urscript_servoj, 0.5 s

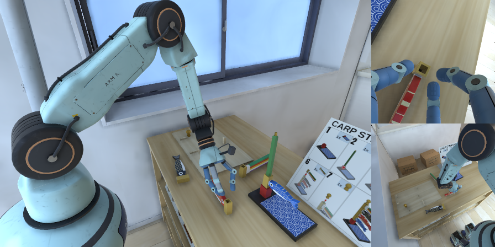R joints -17 44 114 -60 51 -108, 397 -38 90, -1 -68 -73, -100 1 0, 27, tips 0 -38 147, 12 7 147, -11 7 146. Torso joints 292. Base. Camera 142 -447 606, 29 83 -47, 93 -37 -7
servoj([-0.2995, 0.7662, 1.9952, -1.0487, 0.8885, -1.8898])
rq_move(207)
set_thumb([0.000, -0.038, 0.147])
set_index([0.012, 0.007, 0.147])
set_middle([-0.011, 0.007, 0.146])
set_torso([0.292])
set_base([0.000, 0.000, 0.0000])

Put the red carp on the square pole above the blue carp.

servoj([-0.2573, 0.8915, 1.9585, -1.1463, 0.8345, -1.7900])
set_index([0.012, 0.008, 0.146])
